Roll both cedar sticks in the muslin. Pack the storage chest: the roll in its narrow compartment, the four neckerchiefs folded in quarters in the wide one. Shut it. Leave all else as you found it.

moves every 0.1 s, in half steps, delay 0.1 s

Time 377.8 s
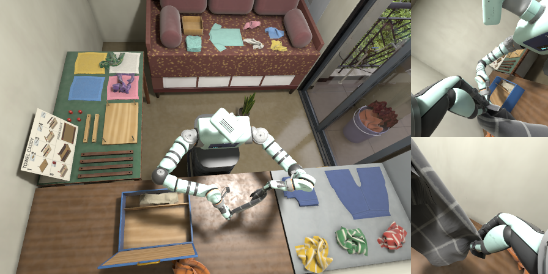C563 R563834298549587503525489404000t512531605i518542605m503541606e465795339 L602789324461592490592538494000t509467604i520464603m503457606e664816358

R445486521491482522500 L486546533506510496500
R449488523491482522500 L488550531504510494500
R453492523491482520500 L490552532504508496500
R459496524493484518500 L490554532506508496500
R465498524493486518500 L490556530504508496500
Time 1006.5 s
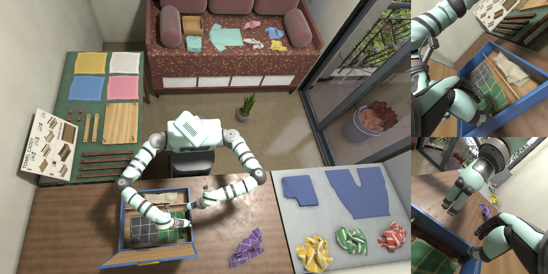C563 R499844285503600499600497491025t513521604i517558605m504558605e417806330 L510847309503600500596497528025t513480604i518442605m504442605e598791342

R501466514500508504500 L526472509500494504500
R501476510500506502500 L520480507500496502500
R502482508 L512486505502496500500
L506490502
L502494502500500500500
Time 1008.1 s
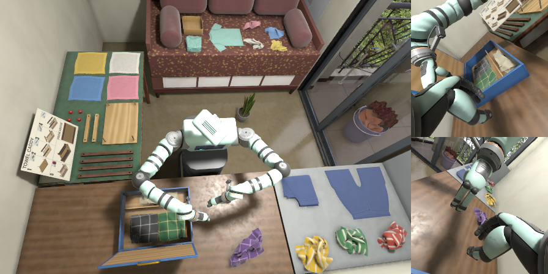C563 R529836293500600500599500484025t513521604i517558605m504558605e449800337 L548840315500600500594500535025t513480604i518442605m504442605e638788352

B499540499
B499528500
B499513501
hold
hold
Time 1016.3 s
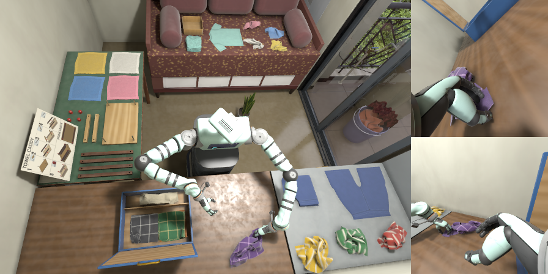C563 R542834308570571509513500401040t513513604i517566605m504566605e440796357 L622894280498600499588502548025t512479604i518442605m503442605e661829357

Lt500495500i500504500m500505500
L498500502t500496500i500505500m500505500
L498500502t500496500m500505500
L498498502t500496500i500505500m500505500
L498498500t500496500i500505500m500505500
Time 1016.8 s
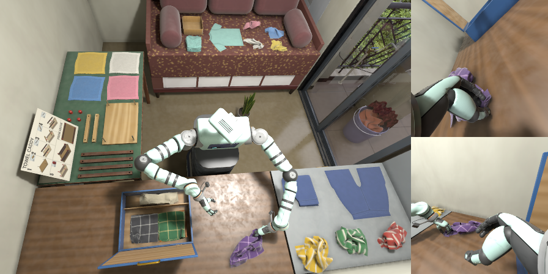C563 R542834308570571509513500401040t513513604i517566605m504566605e440796357 L621893279498600499588502547014t513474605i518447605m503449605e661829357

L498500500t500495500i500505500m500505500
L498500502t500495500i500506500m500505500
L498500502t500495500i500506500m500505500
L498500502t500494500i500507500m500506500
Lt500494500i500507499m500506500
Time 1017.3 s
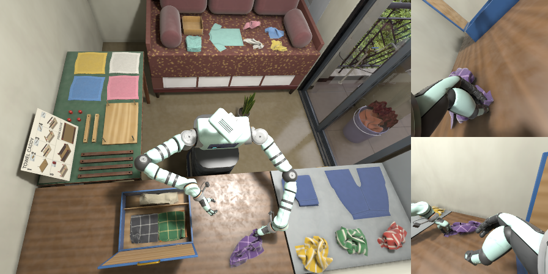C563 R542834308570571509513500401040t513513604i517566605m504566605e440796357 L620893279498600499588502547002t512469605i518453606m503455606e660829356

L500500502i500508498m500507499
Lt501492498i499505499m500504498
Lt501484495i499509497m501507497
Lt502478492i498512495m501509496
Lt502477491i498513494m501509495
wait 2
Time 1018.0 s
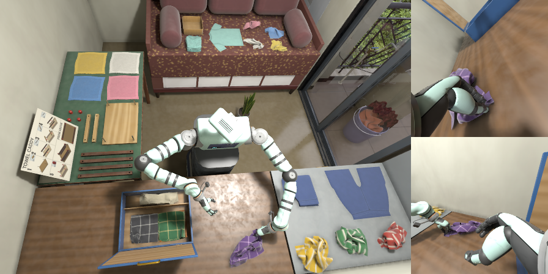C563 R542834308570571509513500401040t513513604i517566605m504566605e440796357 L620893279499600499588502547000t512468606i517458605m503458607e660829356

L500492504t502477491m501509495
L498476506502500500500
L496454508
L493434510498498502500
L487426513496494504500
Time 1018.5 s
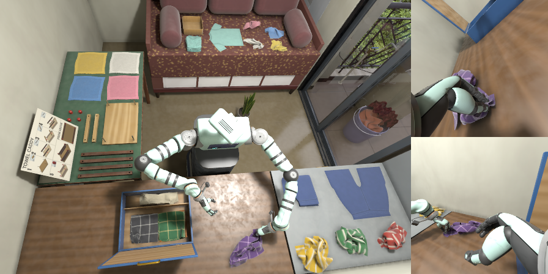C563 R542834308570571509513500401040t513513604i517566605m504566605e440796357 L620888279499600499588501547000t512467606i521460605m504459606e661826356

L483424513494488504500
L483428513492486506500e521454517
L483428515490488505500
L483428515490488505500
L481428515492486506500
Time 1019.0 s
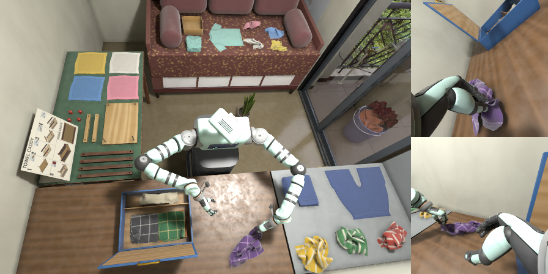C563 R542834308570571509513500401040t513513604i517566605m504566605e440796357 L615867282495599491582509557000t512467606i521460605m504459606e669811363

L481428515492486506500
L481426515492486506500
L483426515492488506500
L485428515490488505500
L485428517492488506500e503462516
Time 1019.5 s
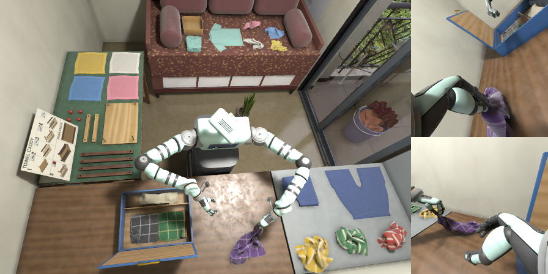C563 R542834308570571509513500401040t513513604i517566605m504566605e440796357 L610847286492598481573519566000t512467606i521460605m504459606e673800369

L485428519492488506500e503462516
L487428519492488504500e501464518
L485428517492488504500
L485428517492488506500
L485428517492488506500
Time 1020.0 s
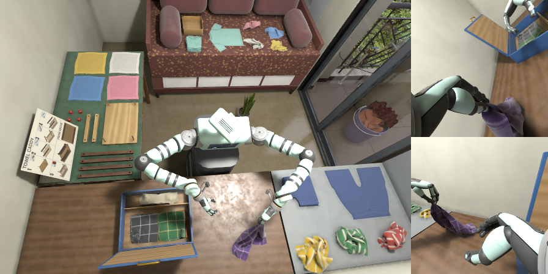C563 R542834308570571509513500401040t513513604i517566605m504566605e440796357 L606828290491596472564527572000t512467606i521460605m504459606e673790375

L487426517492488506500
L487426517492490504500
L485428519492488504500
L485428517492488506500
L487428517492490504500
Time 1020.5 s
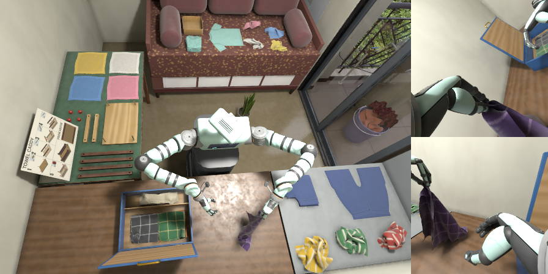C563 R542834308570571509513500401040t513513604i517566605m504566605e440796357 L603810293490593464555535576000t512467606i521460605m504459606e673784378

L489426517492490504500e488470507
L489426517492490504500
L491426516494490504500
L491426514494492504500
L491426516494492502500
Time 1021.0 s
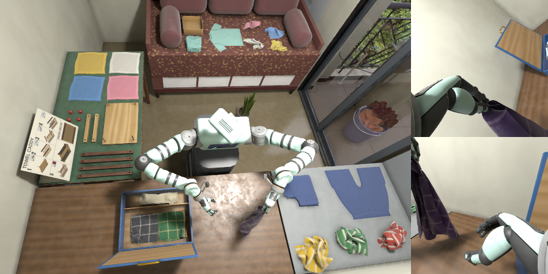C563 R542834308570571509513500401040t513513604i517566605m504566605e440796357 L600790297491590457545543578000t512467606i521460605m504459606e670777381

L493426516494492502500
L493426516494492504500
L493434514494494504500
L495446512496494502500
L495460510
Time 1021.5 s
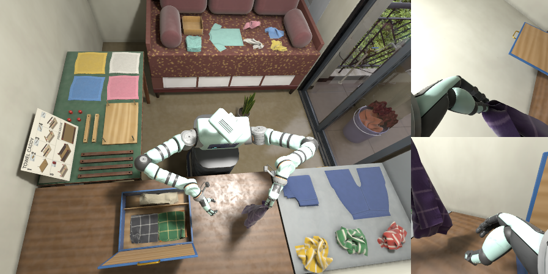C563 R542834308570571509513500401040t513513604i517566605m504566605e440796357 L597770300491587451539548579000t512467606i521460605m504459606e666770381

L498472506498496500500e490486501
L500482504
hold
L500498504498500500500
hold
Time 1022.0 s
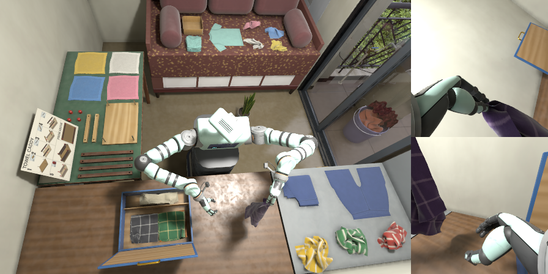C563 R542834308570571509513500401040t513513604i517566605m504566605e440796357 L597764301492586450536549579000t512467606i521460605m504459606e664767382

hold
hold
hold
hold
hold
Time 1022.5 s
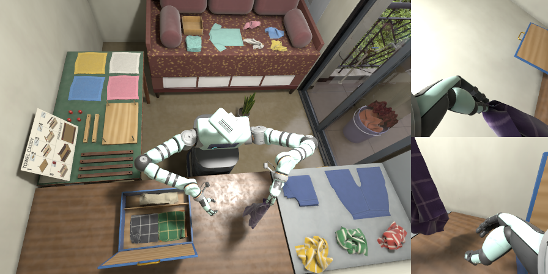C563 R542834308570571509513500401040t513513604i517566605m504566605e440796357 L597764301492586449536550579000t512467606i521460605m504459606e664767382

hold
hold
hold
hold
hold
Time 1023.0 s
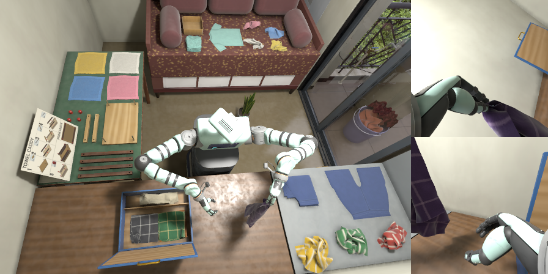C563 R542834308570571509513500401040t513513604i517566605m504566605e440796357 L597764301492586449536550579000t512467606i521460605m504459606e664767382

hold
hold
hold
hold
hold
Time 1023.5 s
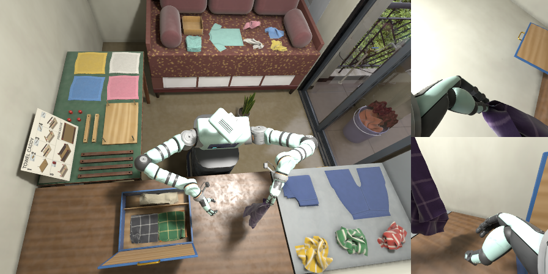C563 R542834308570571509513500401040t513513604i517566605m504566605e440796357 L597764301492586449536550579000t512467606i521460605m504459606e664767382

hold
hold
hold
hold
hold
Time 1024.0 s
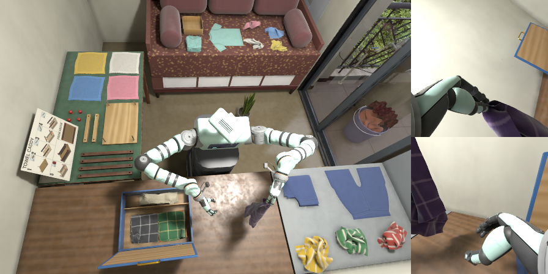C563 R542834308570571509513500401040t513513604i517566605m504566605e440796357 L597764301492586449536550579000t512467606i521460605m504459606e664767382

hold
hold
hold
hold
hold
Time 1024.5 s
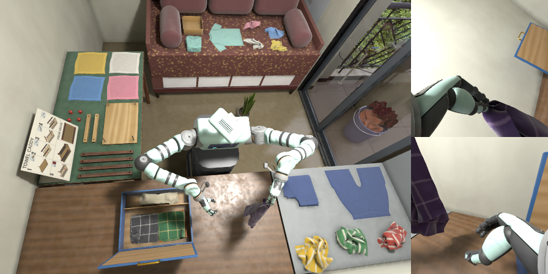C563 R542834308570571509513500401040t513513604i517566605m504566605e440796357 L597764301492586449536550579000t512467606i521460605m504459606e664767382

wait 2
R504496500 L500496502500504502500
R506494498500500498500 L502496502500510502500
R508492498502498498500 L504496502500516500500
R512490499502496498500 L502496502500518500500
R512490497500496496500 L502496500500520500500
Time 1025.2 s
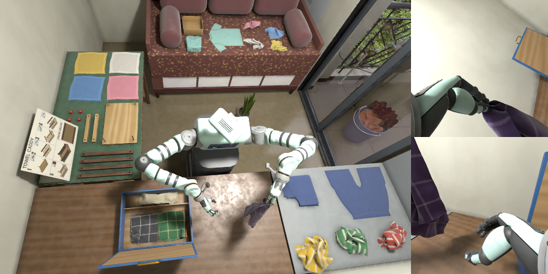C563 R543833307571570510514501401040t513513604i517566605m504566605e441796356 L597764301488586450542550576000t512467606i521460605m504459606e665769382

R512490497 L502496500500522500500
R512490497500498496500 L502496502500520500500
R512490497500496496500 L502498502500520500500
R510490497500496496500 L502498502500522500500
R510490497500498496500 L502496502500522502500
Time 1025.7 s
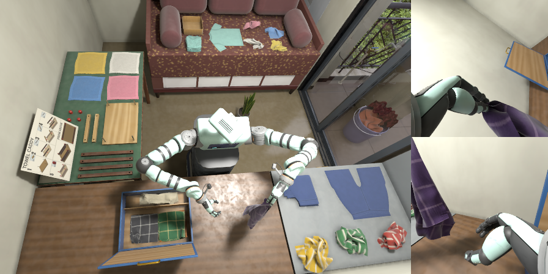C563 R547831306573567513517501402040t513513604i517566605m504566605e443796353 L597764301478586454557549566000t512467606i521460605m504459606e667773380

R512490497500498496500 L502496500500520502500
R512492497500496496500 L500498500500520500500
R510492497500496496500 L500498502500520500500
R510490497500498496500 L502496502500520500500
R512490499500498496500 L502496502500520500500t503478492
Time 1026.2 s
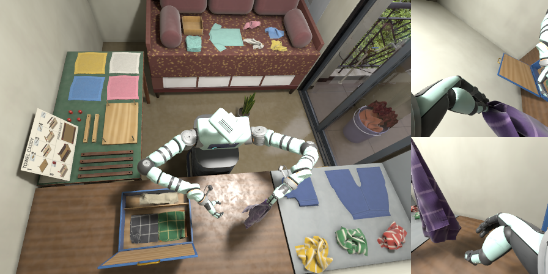C563 R550829304575565516520501402040t513513604i517566605m504566605e445796352 L597764301470586459568550554000t512467606i521460605m504459606e668776377

R512490497500496496500 L500496502500522500500
R510490497 L500498500500522500500
R510490497500498496500 L502498500500520500500
R512490497500496496500 L500496502500520500500
R512490497500496496500 L500496502500520500500
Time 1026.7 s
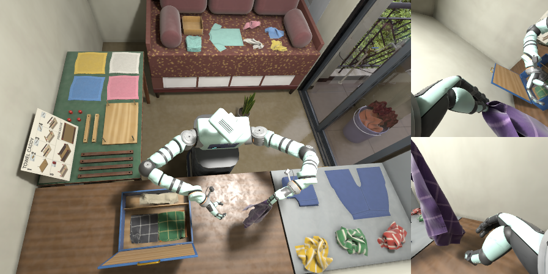C563 R553827303576562518523500403040t513513604i517566605m504566605e447796349 L597764301462586466577550540000t512466606i521460605m504459606e666780372

R512490499500498496500 L500498500500520500500e484520469
R510492499500498496500 L502498500500520502500e482528463
R510492497e508496492 L500498500500518500500
R508494498500498498500 L500498500500514500500e483514477
R504494502500498498500 L500496504498508500500
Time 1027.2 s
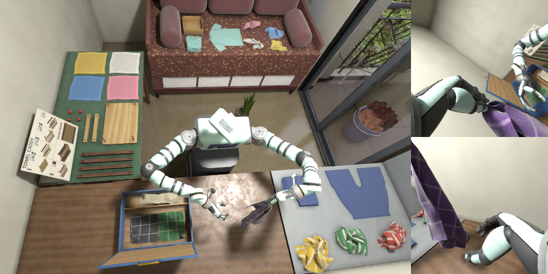C563 R556826301578560520525500403040t513513604i517566605m504566605e449796347 L597764300456586474583550524000t512466606i521460605m504458606e662784365

R502496502 L500496504500504500500
R502496502 Le491508487
L500498502500502500500
L500498502
hold
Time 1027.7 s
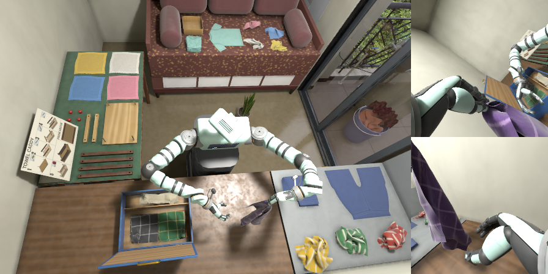C563 R557825301578559521526500403040t513513604i517566605m504566605e450796347 L597764300455586476584550520000t512466606i521460605m504458606e660786362

hold
hold
hold
hold
hold
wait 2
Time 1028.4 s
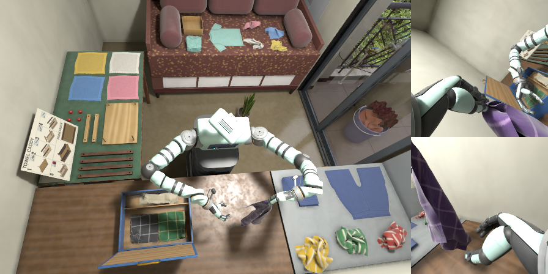C563 R557825301578559521526500403040t513513604i517566605m504566605e450796347 L597764300455586476584550520000t512466606i521460605m504458606e660786362

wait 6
R510500505t500501500i500499500m500499500
R520502507t500505500i500497500m500498500
R530504508t500502500i500498500
R538506510t500503500
R541508510t500508499i500495500m500497500
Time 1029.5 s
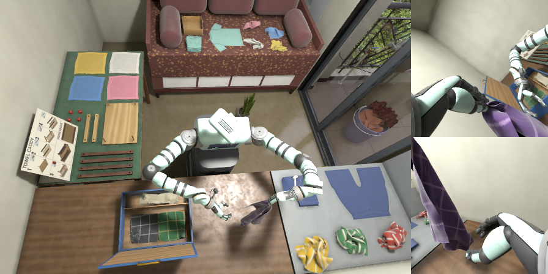C563 R561826301578559521526500403036t513516604i517564605m504564605e453797345 L597764300455586476584550520000t512466606i521460605m504458606e660786362

R541508510t500501500i500499500m500499500
R539506512t500506499i500496499m500497499
R539506512t500497500i500501500m500499500
R539506512
R539506512t500496501
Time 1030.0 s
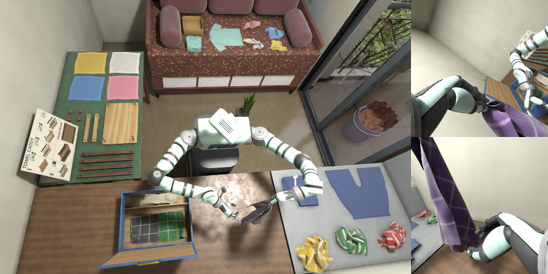C563 R574829304578559521526500404029t513519604i517561605m504561605e463801337 L597764300455586476584550520000t512466606i521460605m504458606e660786362

R539504512
R539500512
R533498512e533504486
R525498511e527502489
R518498509e516504493
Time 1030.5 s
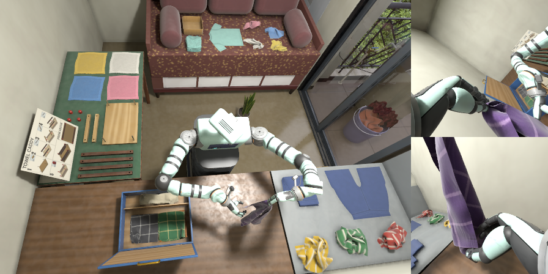C563 R584830306578559521526500404033t513516605i517562605m504561605e471802333 L598764300455586476584550520000t512466606i521460605m504458606e660786362

R510498507e512504495
R504498504
hold
hold
hold
